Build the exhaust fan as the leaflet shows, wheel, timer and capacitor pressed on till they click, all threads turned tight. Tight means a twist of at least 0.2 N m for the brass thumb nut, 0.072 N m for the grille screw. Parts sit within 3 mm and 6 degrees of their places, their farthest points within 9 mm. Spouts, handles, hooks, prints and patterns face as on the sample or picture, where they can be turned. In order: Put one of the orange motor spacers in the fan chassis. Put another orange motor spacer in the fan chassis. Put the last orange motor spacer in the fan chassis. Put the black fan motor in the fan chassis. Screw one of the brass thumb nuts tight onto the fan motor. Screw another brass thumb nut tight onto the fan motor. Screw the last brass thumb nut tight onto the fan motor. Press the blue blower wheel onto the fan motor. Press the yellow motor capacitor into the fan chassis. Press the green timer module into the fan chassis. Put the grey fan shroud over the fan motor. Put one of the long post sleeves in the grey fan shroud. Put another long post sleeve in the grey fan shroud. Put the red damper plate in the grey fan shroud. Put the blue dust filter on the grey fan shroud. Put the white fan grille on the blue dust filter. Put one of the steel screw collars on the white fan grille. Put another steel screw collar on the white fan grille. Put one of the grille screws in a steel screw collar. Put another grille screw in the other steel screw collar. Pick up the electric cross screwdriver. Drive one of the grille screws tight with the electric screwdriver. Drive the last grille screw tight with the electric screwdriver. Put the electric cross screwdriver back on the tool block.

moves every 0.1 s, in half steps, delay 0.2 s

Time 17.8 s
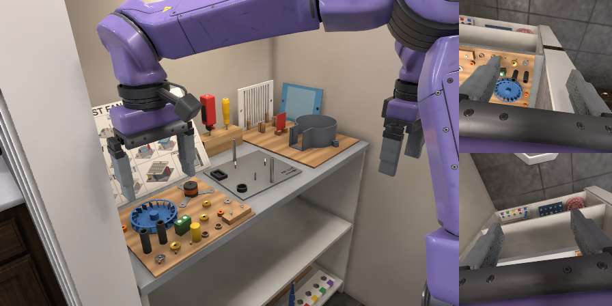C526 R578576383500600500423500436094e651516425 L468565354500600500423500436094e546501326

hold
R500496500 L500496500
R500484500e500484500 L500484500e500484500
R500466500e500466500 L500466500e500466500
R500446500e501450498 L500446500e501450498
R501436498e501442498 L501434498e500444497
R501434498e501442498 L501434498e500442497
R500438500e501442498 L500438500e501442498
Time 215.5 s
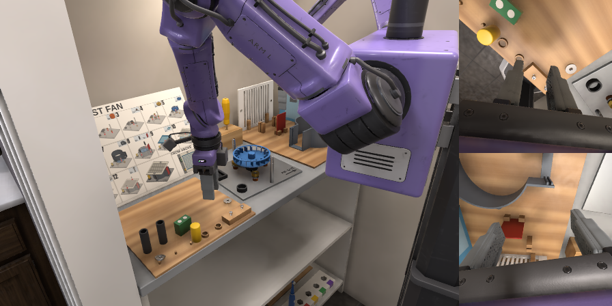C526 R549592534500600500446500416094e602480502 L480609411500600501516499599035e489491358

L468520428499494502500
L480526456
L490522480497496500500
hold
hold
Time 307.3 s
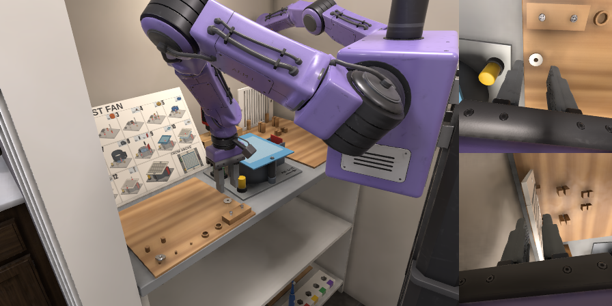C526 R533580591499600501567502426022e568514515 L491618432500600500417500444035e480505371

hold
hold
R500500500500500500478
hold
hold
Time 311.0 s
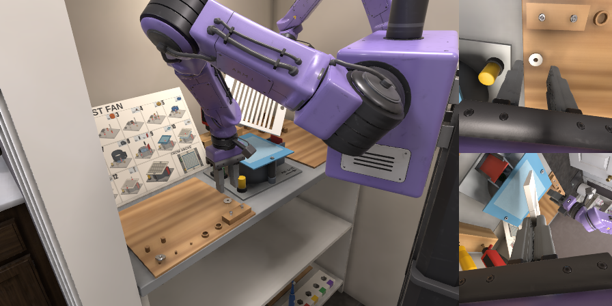C526 R533562504471570435521438424006e583475480 L491618432500600500417500444035e480505371

R505542455460528504500e507518552
R504542456460530504500e507522556
R506542457460530504500e507526559
R506544457458530504500e508534565
R506544460458530504500e508540567
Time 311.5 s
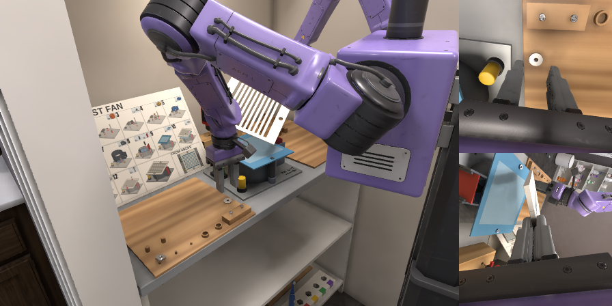C526 R534571496455549425509419442006e585477490 L491618432500600500417500444035e480505371

R506542460458530504500e508546572
R506542460459528503500
R506542460460528504500
R505544462460528504500
R504544466460530504500
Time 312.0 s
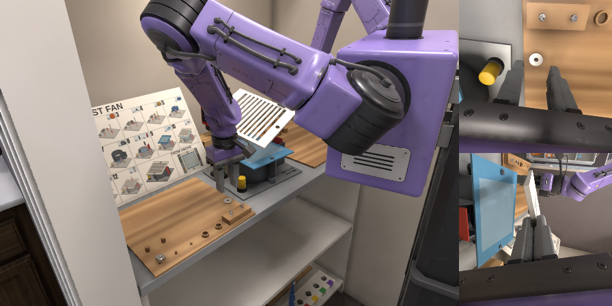C526 R535580487438526426501406466006e587485504 L491618432500600500417500444035e480505371

R504548471460530504500
R505556472463528503500e508602572
R506566475466522503500e500612566
R505580479477514501500e489614553
R504586483e484608540
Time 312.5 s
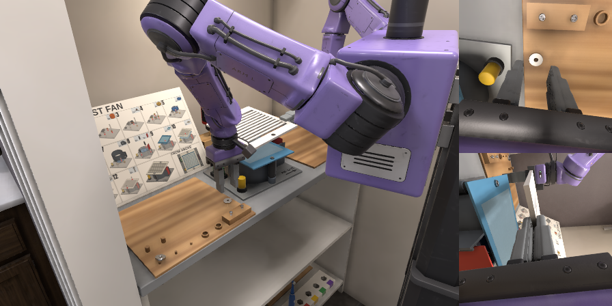C526 R536590481424505435500400493006e589501519 L491618432500600500417500444035e480505372

R504578491497504500500e480586525
R503562495e487566515
R502536497e488536506
Re498518503
hold
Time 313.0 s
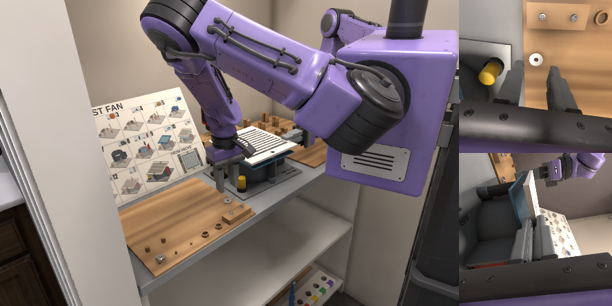C526 R536604478421500439500400500006e586521527 L491618432500600500417500444035e480505372

hold
hold
R499500502
R498502503499498502500
R496502502
hold
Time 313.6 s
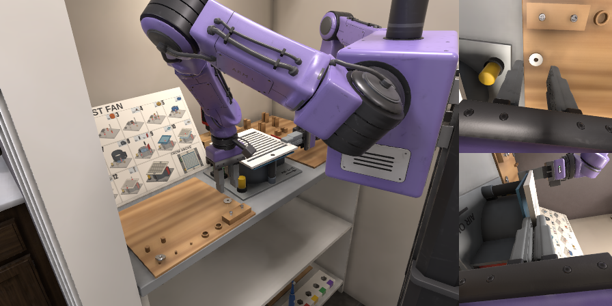C526 R536606478421500439500400500006e586523528 L491618432500600500417500444035e480505371

R499500502499500502500
hold
hold
hold
R500502500
R500506500
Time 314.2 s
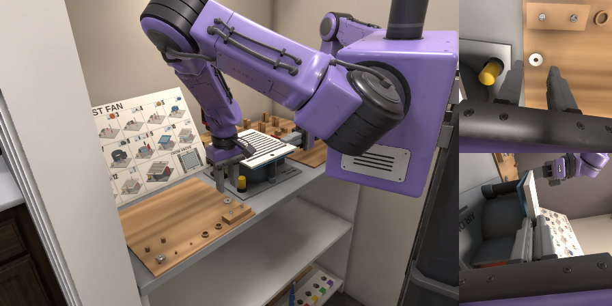C526 R536606479421500439500400500006e586524528 L491618432500600500417500444035e480505371

R500510500
R500508500502502501500
R501506498
hold
hold
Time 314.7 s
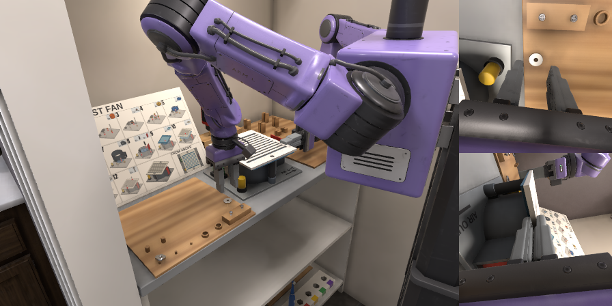C526 R536607479421499439501400500006e586525528 L491618432500600500417500444035e480505371

hold
R500502500501500498510
hold
hold
hold
hold
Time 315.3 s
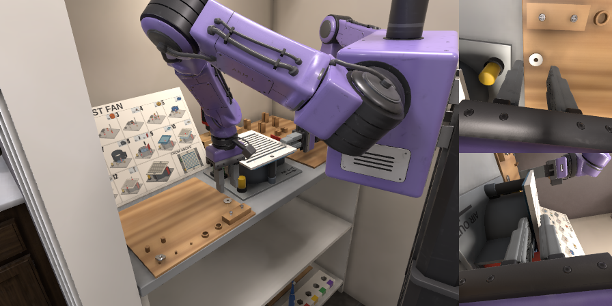C526 R536608479421499439500400500016e586526528 L491618432500600500417500444035e480506371

hold
R511498508 L500514500500502500500
R523498519 L500528500500504500500
R540500531 L500546500500506500500
R546498535502498501500e521490505 L500554500
R538492529508496499500 L500552500500504500500
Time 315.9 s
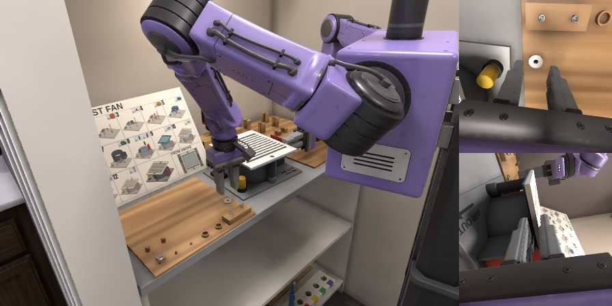C526 R538608480421500439500400500016e587525528 L491620432500600500416500445035e480506372

R525482520516492494500 L501542498
R511478515526486491500
R506478519533480489500 L500512497
R503482527538478488500
R504488532538478488500
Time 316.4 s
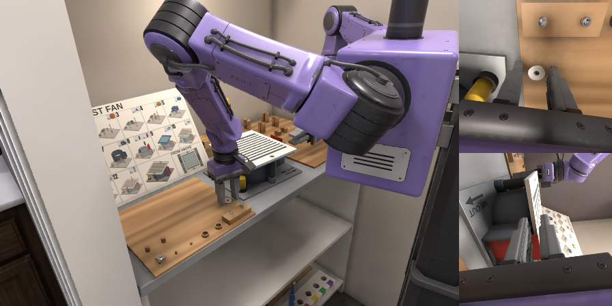C526 R544605485424508436497400491016e588519527 L491629432500600500415500447035e479511377

R503492527529484491500e498446472
Re540470499
Re577492523
Re597506532
R502500501e604514533
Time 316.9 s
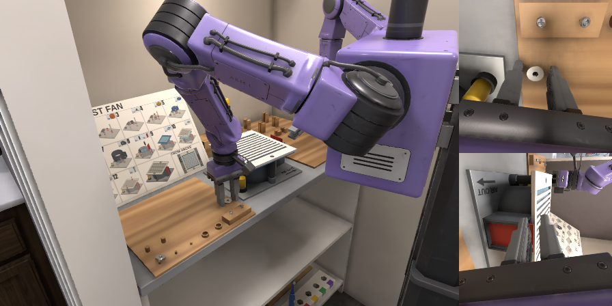C526 R545603490433526431493405471016e585505520 L491629432500600500415500447035e479512377

R500500503501498498500e602516526 L500500500500500500465
R501498513512492494500e564494506
R501494523524486490500e517464483
R502490536535480488500
R503490541541478487500
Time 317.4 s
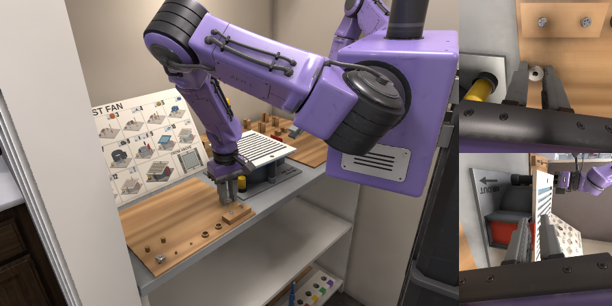C526 R545603491435529430492406468016e604507525 L491629432500600500415500447023e479512377

R503490544542478486500
R505488545542476486500
R505488548542476486500
R505488548542476486500
R504488547542476486500e452452436
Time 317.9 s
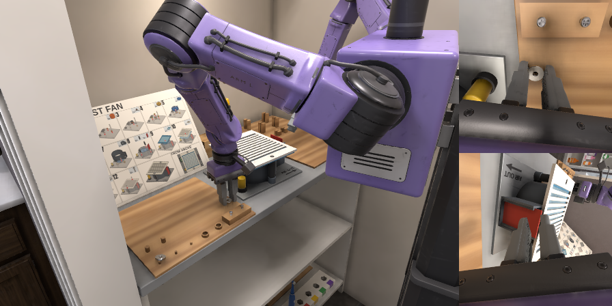C526 R546601499449554433491419442016e599495517 L491629432500600500415500447023e479511377

R504488547542476486500e450456435
R504486547540476485500
R504486550540476485500
R504486550542476486500
R504486550542476486500
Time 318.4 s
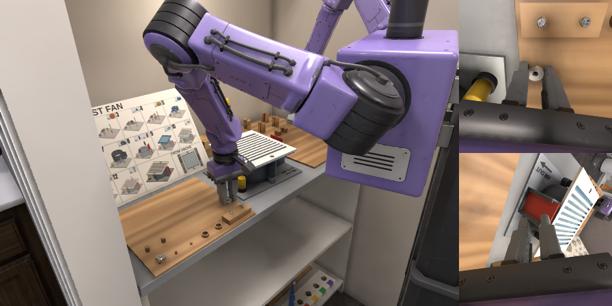C526 R547599509466576444495440420016e589485505 L491629432500600500415500447023e479511377

R504486550542476486500
R503484551542476486500
R505484552542476486500
R505482552542476486500e459492434
R505482552542476486500e459496434
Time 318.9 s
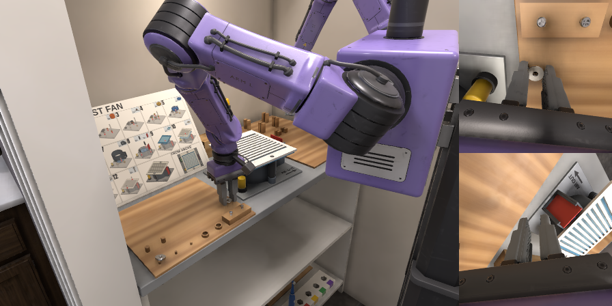C526 R548596519483592464505465407016e582480493 L491629432500600500415500447023e479511377

R503482551540478485500e459500437
R502484548536480487500e463502444
R501486543533482489500e470502452
R501488533526486491500
R501490523519488494500
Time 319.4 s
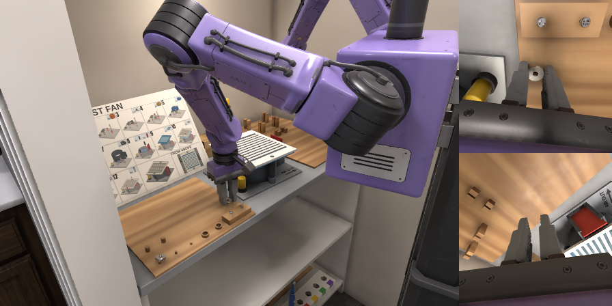C526 R549593529496599489518490402016e574479480 L491629432500600500415500447023e479512377

R501494516512494496500
R501498508507496497500
hold
R500500500
hold
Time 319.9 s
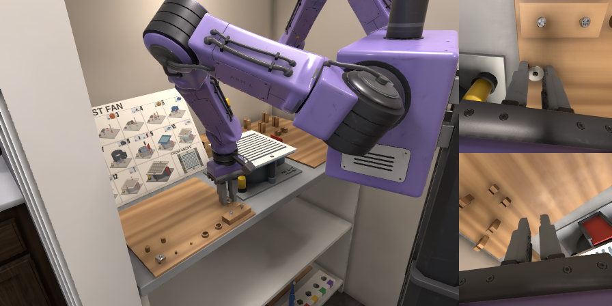C526 R549591533500600500524500403016e571479475 L491629432500600500415500447023e479511377

hold
L500484500
L500464500e503484482
L500434500e507466466
L500408503e511454457
L502386514e520446458
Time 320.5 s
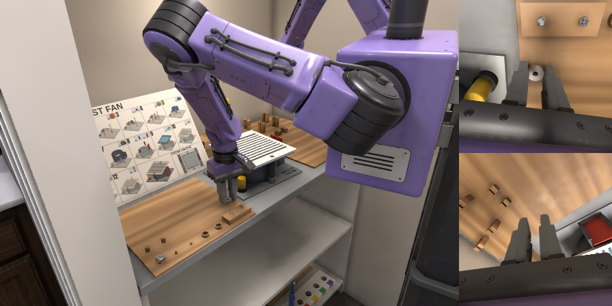C526 R549591533500600500524500403016e570480475 L491627432500600501415500447023e479510376

L504378535e525448476
L508398572e524468517
L511428606e523490561
L511458633e522512594
L514478645e524526611
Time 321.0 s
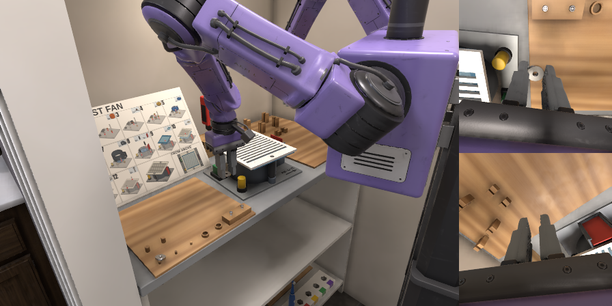C526 R549591533500600500524500403016e570480475 L491606436500600501415500447023e482501370

L514486650e529538614
L515490651e535546613
L515490651e542556613
L515490648e550562609
L512492639e556564601
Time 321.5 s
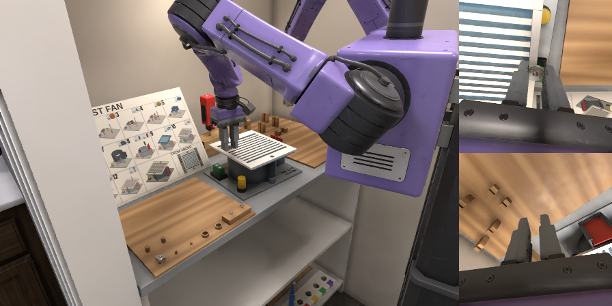C526 R549592533500600500524500403016e570480475 L493601464500600499415500447023e488506391

L511494623e558564588
L509494595e551556570
L506496568
L502498538
hold
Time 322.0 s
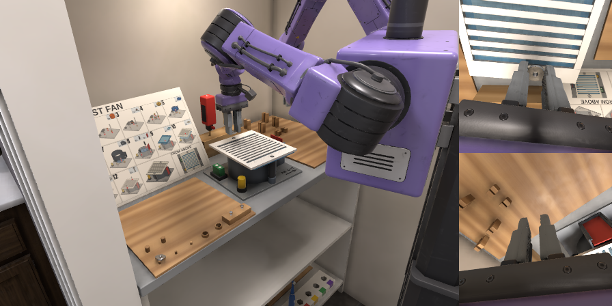C526 R549592533500600500524500403016e570480475 L496599490501600500415500447023e498518410

hold
L499500502502500501500
L500500500
hold
hold
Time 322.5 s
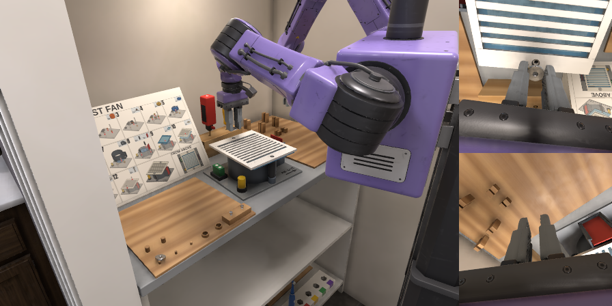C526 R549591533500600500524500403016e571480475 L496598495500600501415500447023e501522414

hold
L500502500
L500506500
L500512500
L498514499
L498516499
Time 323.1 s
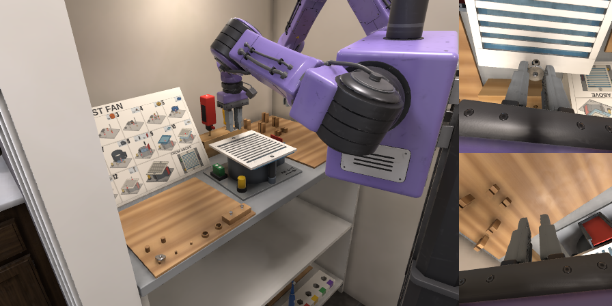C526 R549591533500600500524500403016e571480475 L496599495500600501415500447023e501522414

L500516500
L500516500
L500514500
L499514502
L499514502497500500500
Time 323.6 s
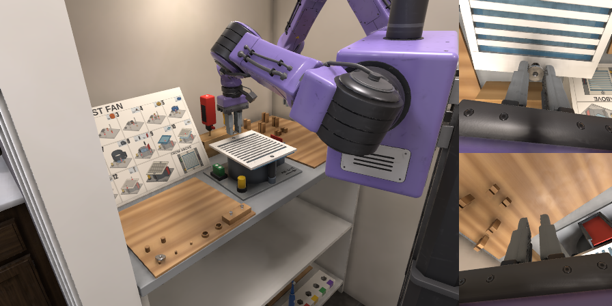C526 R549591533500600500524500403016e571480475 L496602495500600501415500447023e501523415

L498514499
L498510499
L500508500500500500500
L500508500
L500510500
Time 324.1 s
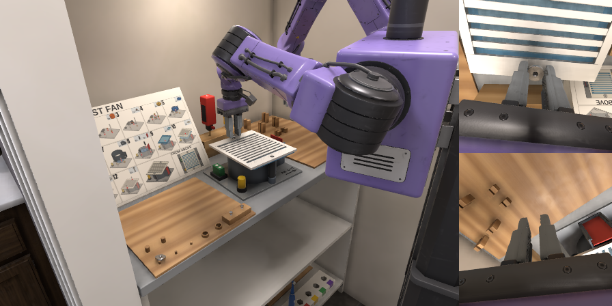C526 R549591533500600500524500403016e571480475 L496605495500600500415500447023e502525415

L500510500
L500508500
hold
hold
hold
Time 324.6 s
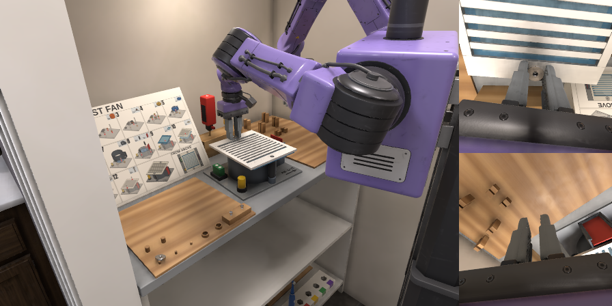C526 R549591533500600500524500403016e571480475 L496607496500600500415500447023e502526416

hold
L501500498500500500510
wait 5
L498490499
L498478499
L500462500
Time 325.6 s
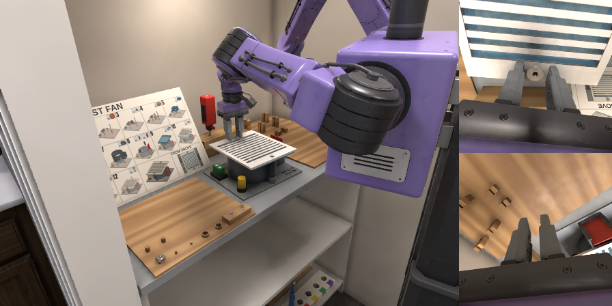C526 R549591533500600500524500403016e571480475 L496607495500600500415500447033e502526416

L500454500
L500456500
L500464500
L500478500
L500488500
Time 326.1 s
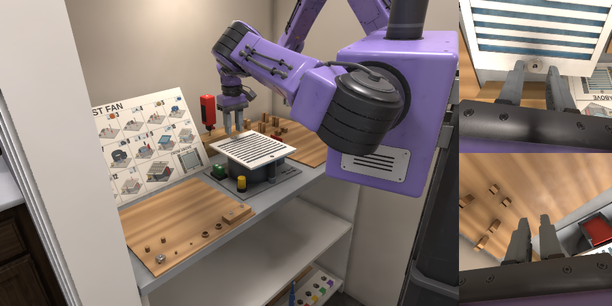C526 R549591533500600500524500403016e571480475 L496600495500600500415500447033e502523415

hold
hold
hold
hold
L490502493499502502500
L468506480499504504500
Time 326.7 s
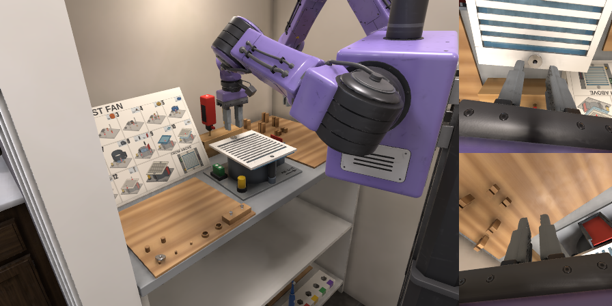C526 R549591533500600500524500403016e571480475 L496597495500600500415500447033e502521415

L431512456497510510500
L390518424496514517500e462462456
L350524383492520519500e456446437
L319528337489520519500e452430416
L304530289486520517500e450422398
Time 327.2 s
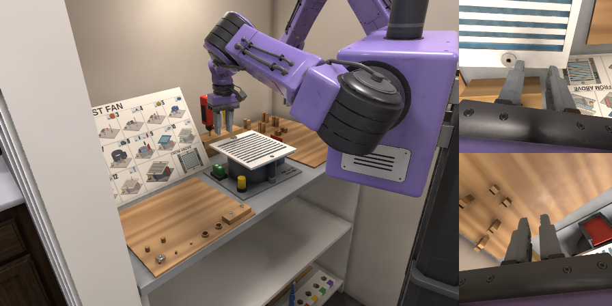C526 R549591533500600500524500403016e571480475 L484600488494600499413494452033e499519411

L308528243485518511500e454416379
L331530206485516504500e463418363
L372532183489512495500e472422353
L426538183495508489500e483432348
L480542204502504484500e495444352
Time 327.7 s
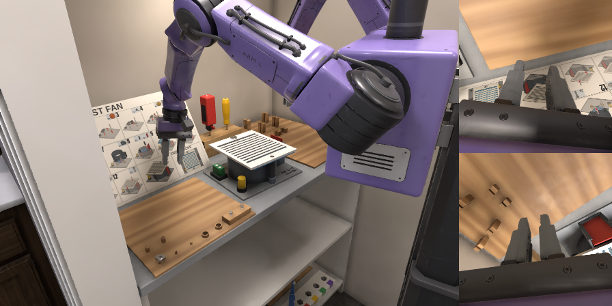C526 R549592533500600500524500403016e570479475 L447606443484598492408482465033e489504391

L527546242507502480500e503458362
L556546290511500481500e508472378
L571542342512500484500e510482399
L565534392509500487500e509490425
L548522436507500490500e506496453
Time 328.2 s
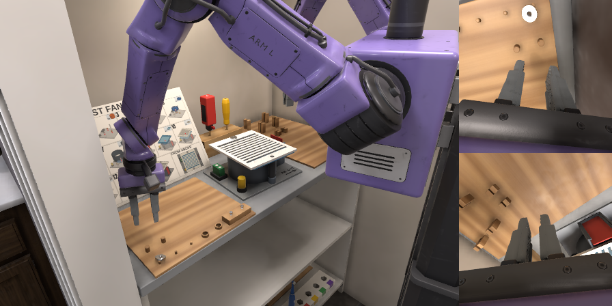C526 R549591533500600500524500403016e570480475 L446614390495600496406494467033e487493361

L526510470
hold
hold
hold
L500500500
